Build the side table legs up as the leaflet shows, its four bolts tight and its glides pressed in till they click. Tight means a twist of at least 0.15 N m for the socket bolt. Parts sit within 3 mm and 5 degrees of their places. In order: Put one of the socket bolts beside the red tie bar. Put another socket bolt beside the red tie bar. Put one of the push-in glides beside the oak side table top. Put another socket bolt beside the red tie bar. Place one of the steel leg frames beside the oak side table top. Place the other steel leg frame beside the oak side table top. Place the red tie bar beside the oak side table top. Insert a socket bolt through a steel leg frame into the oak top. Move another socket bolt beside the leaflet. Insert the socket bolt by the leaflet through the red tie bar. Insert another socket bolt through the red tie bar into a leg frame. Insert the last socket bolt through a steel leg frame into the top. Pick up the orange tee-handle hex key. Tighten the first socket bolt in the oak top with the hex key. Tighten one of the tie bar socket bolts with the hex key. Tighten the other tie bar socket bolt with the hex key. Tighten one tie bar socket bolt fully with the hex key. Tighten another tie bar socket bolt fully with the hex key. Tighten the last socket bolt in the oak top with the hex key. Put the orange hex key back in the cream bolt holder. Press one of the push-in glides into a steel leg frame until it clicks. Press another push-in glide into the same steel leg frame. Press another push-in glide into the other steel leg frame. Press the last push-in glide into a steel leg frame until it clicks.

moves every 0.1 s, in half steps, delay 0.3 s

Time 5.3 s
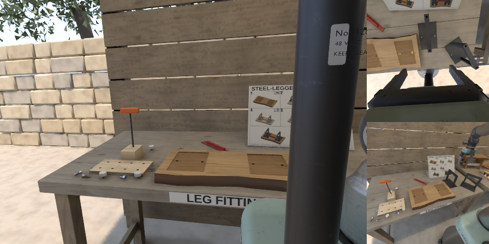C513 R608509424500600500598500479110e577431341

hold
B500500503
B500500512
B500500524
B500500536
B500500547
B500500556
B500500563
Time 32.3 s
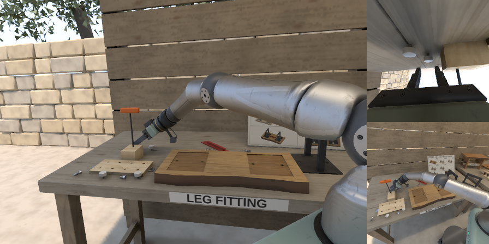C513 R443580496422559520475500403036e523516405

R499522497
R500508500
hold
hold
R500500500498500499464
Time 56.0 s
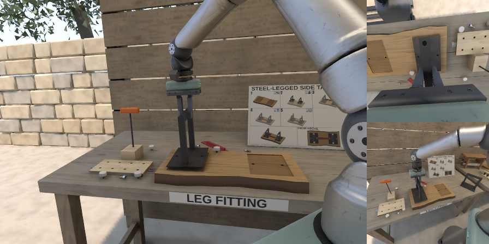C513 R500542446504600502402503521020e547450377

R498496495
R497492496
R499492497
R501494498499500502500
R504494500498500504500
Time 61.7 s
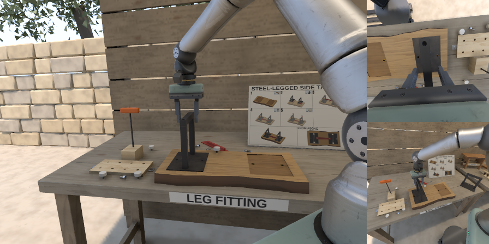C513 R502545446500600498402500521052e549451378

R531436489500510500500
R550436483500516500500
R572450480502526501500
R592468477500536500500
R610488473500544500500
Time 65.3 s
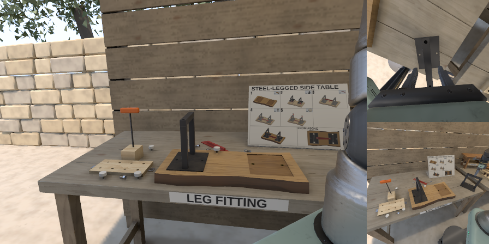C513 R659543405500600500595500533052e594442361

R502536501
R500524500
hold
hold
R501500498500500500460
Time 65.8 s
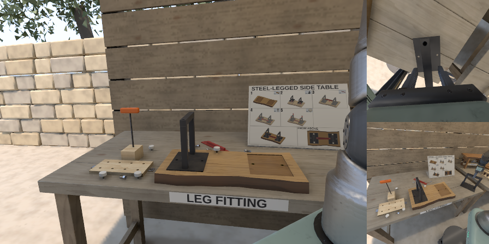C513 R659553405500600500595500533052e596444364

R500500500500500500460
R500500500500500500460
hold
hold
hold
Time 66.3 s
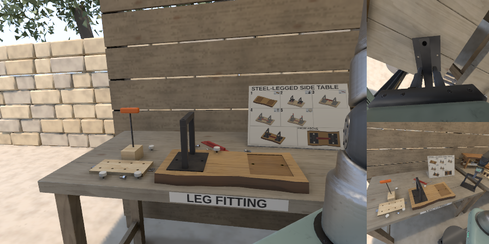C513 R660554405500600500595500533020e596444364

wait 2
R497494501
R489488503500502500500
R473478508500508500500
R454466514500512500500
R431458520500518500500
R411446527500524500500
R397450531502524501500
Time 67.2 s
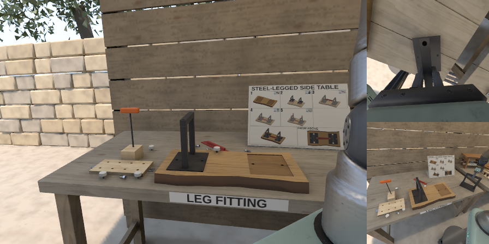C513 R654551407500600499596500527020e592442363

R391462530502524501500
R387474528500522500500
R386476532500518500500
R383480533499512502500
R381484532499510502500
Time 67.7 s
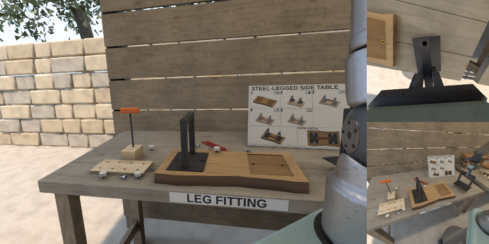C513 R626542415501600498600499504020e578436355

R382488530500510500500
R386486530501512498500
R389486534499514497500
R393486536499512497500
R403490530498512499500
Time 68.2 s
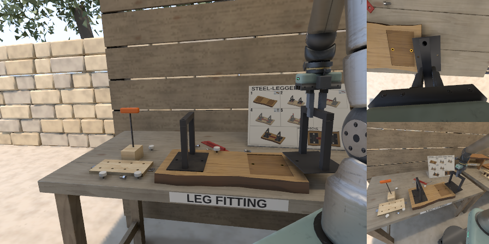C513 R593540423501600498600499491020e569434351

R419494525498510499500
R443500517499508497500
R464502512
R484500505500502500500
R496498503
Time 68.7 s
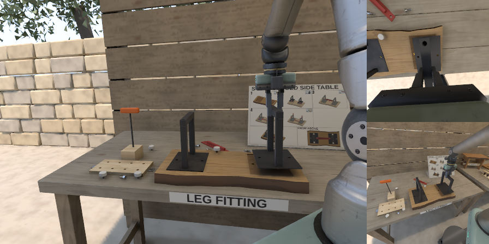C513 R568540431503600497598497480020e562436355

hold
hold
R501492498
hold
hold
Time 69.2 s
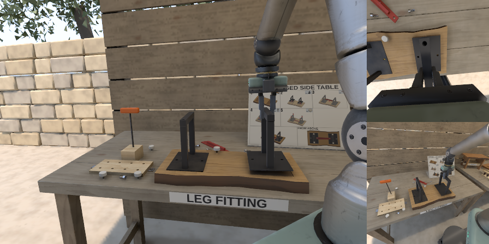C513 R566542432503600497598497479020e561436356

hold
R502494501499500497500
R504498502
R504500502
R502500501
R498498504
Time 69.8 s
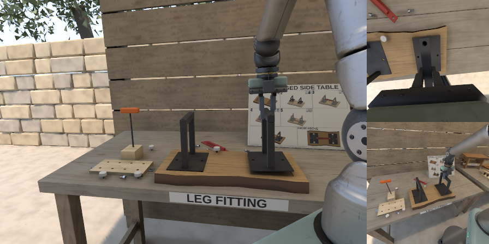C513 R567543432504600497598496479020e561437357

R497494505
hold
R501492498502500501500
R502494496503500504500
R505494496504500505500
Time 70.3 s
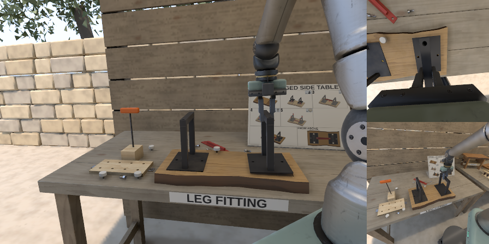C513 R566545433504600496598496479020e560437359

R503494495
R503492495504500502500
R503494495
hold
R501492498
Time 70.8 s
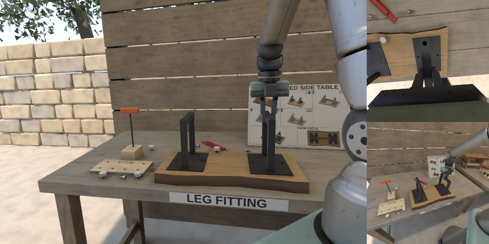C513 R567546432501600499598499479020e561437357

R501492498
hold
hold
hold
R500498500500500500532
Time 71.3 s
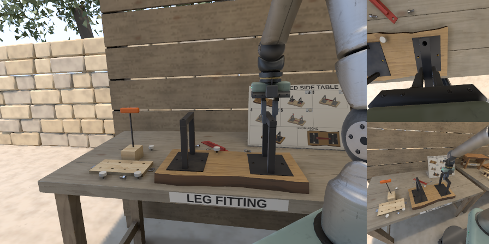C513 R568546432500600500598500479020e562437357

hold
hold
hold
hold
hold
hold
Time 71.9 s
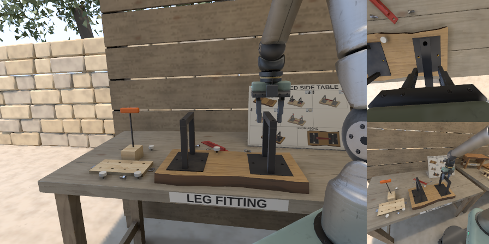C513 R568546432500600500598500479052e562436357

R500492500
R500482500
R501466507
R501452519500500500484
R500446538500496500500
R495450556500490500500
R484472577500478500500
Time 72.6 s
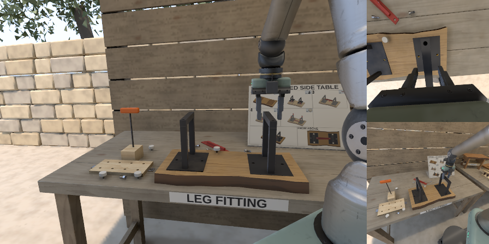C513 R568540433500600500598500479052e562436355

R472498591500468500500
R459524598500460500500
R451542596500454500500e475558589
R447554592500456500500
R446562589500462500500
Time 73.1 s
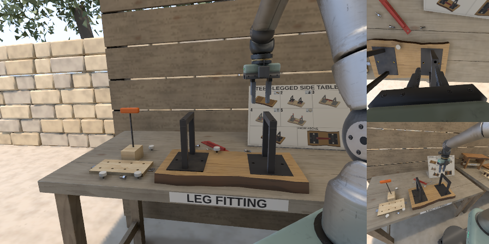C513 R563533453500600500600500499036e559444371

R449570584502470501500
R448578581502478501500
R448582581502484501500
R449586579502486501500
R452586572502488501500
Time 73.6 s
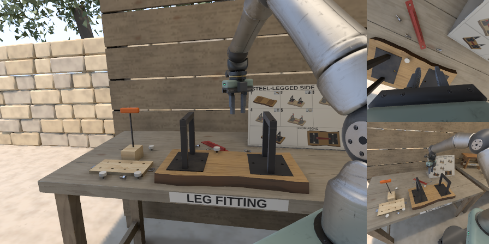C513 R549550477500600499594500534036e553465394

R456580565502488501500
R466568552502490501500
R476556537
R487536520503498499500
R495520509
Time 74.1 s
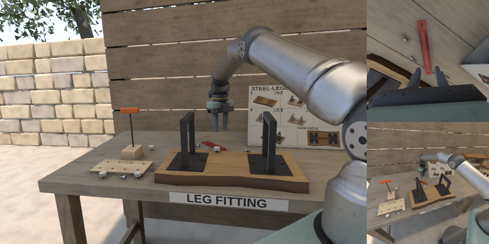C513 R536572497500600499589500546036e549497411

R499506502
hold
hold
R499500502
hold
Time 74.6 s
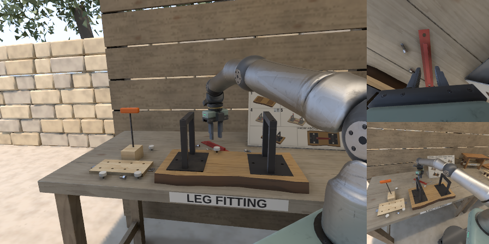C513 R533579501501600500588500548036e548505413

hold
R501508498
R499518497499500502500
R498532499
R498538499
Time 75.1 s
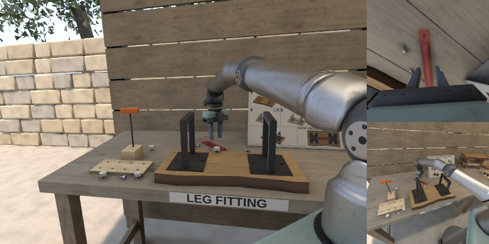C513 R533579501500600500588499547036e548506413

R498532499500498500500
R498520499
R500510500500500500500
hold
hold
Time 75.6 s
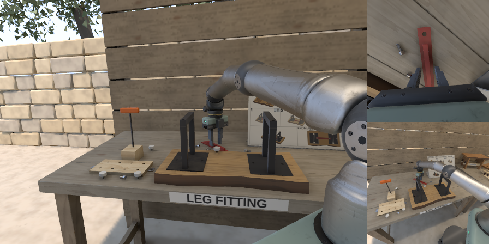C513 R533587501500600500588500548036e548510414

R500500500500500500464
hold
hold
hold
hold
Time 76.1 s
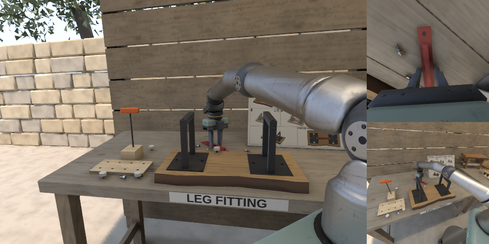C513 R533588501500600500588500548012e548510414

hold
R501494498500498500500
R503484495500496500500
R509468482500490500500
R517454468500480500500
R526438448500470500500
R530434432500464500500
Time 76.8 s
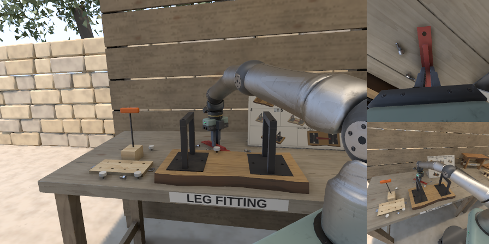C513 R533586500500600500586500550012e549503413

R525442416500460500500
R515456404498460499500
R506472392498462499500
R494488384498462499500
R488502382498464499500
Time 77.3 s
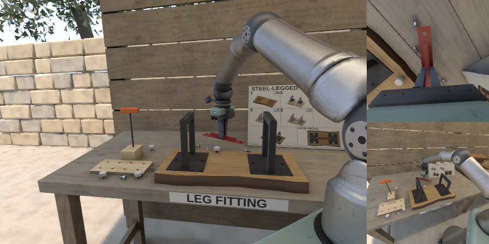C513 R540571482500600500566500575012e553471399

R483512387498464499500
R483522400497468501500
R485528417497472501500
R491528441498478499500
R493524462500484500500
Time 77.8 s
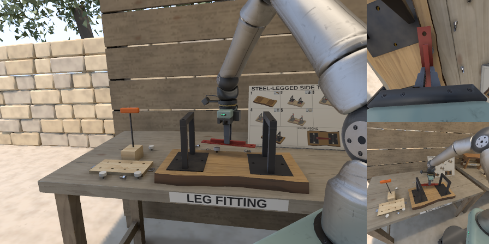C513 R537571450500600500535500594012e555453383

R496518482
R500510496
R500504500
hold
hold
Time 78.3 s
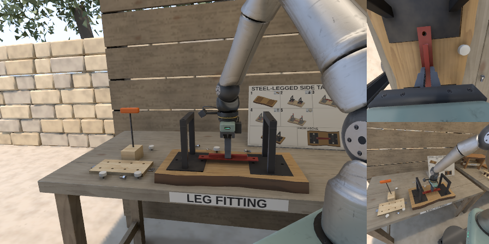C513 R535578439500600500521500598012e555452381

R500500500
R497504501500498500500
R497506501
R498506499
R500506500
hold
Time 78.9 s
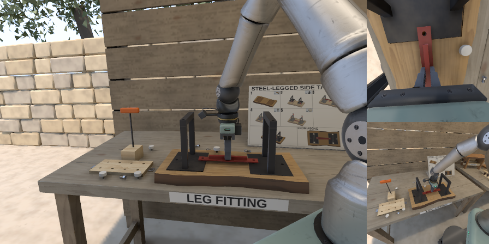C513 R535579439500600499520501598012e554452382

hold
hold
R500502500501500498519
hold
hold
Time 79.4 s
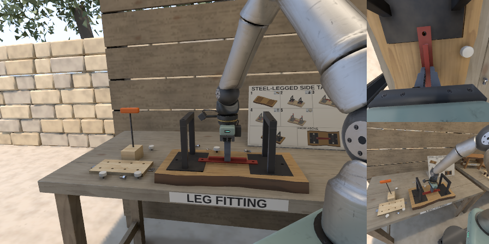C513 R535580439499600499520501598012e554453383

hold
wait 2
R500494500
R501486503
R508474511498498495500
R517462523498496487500
